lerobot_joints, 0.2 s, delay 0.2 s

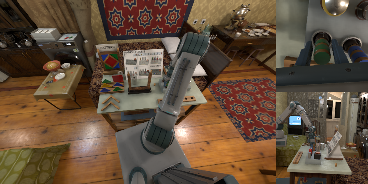R joints 44 41 6 102 -6 36 -39, 458 -330 92, 0 0 -100, 7 -100 0, 39. Torso joints 545. Base. Camera -7 126 767, 56 -19 -81, -33 -95 0
{"j1.pos": 44.2, "j2.pos": 41.5, "j3.pos": 5.9, "j4.pos": 102.4, "j5.pos": -6.1, "j6.pos": 36.4, "j7.pos": -38.7, "grip.pos": 35, "t1.pos": 544.7, "forward.pos": 0.0, "left.pos": 0.0, "turn_left.pos": 0.0}

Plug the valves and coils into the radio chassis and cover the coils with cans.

{"j1.pos": 45.0, "j2.pos": 33.2, "j3.pos": 6.9, "j4.pos": 101.0, "j5.pos": -4.8, "j6.pos": 46.0, "j7.pos": -39.6, "grip.pos": 35, "t1.pos": 544.7, "forward.pos": -0.2, "left.pos": 0.0, "turn_left.pos": 0.0}
